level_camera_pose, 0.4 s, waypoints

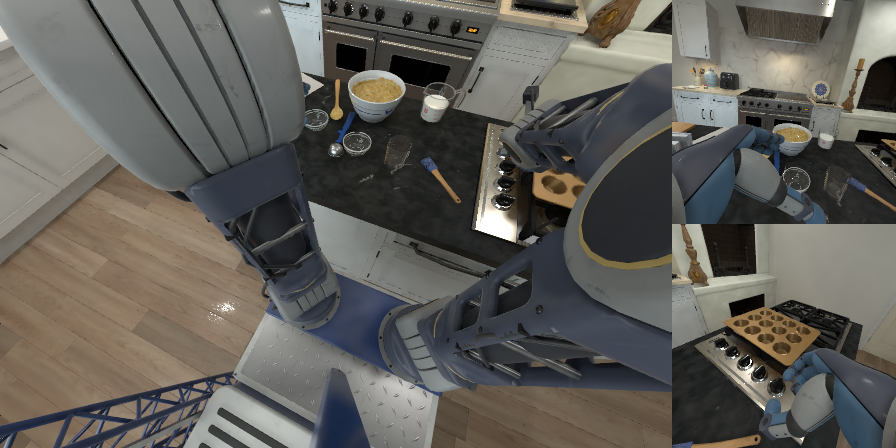R 414 381 388, 2 77 64, 98 12 -18, 18, tips 14 18 91, 14 60 91, 5 36 62, -9 34 55. L -71 311 479, 84 54 6, 1 10 -100, 81, tips 13 10 103, 18 -89 104, 3 -89 105, -11 -90 102. Camera 619, 0 88 48, 100 0 0
R603595347502577564598512482018t500500500i500500500m500500500r500500500 L482578370584554506501510400081t500500500i500500500m500500500r500500500

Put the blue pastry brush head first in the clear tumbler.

R600619358493591541599501514017t500501500i500500501m500500501r500499500 L482578370584554506501510401081
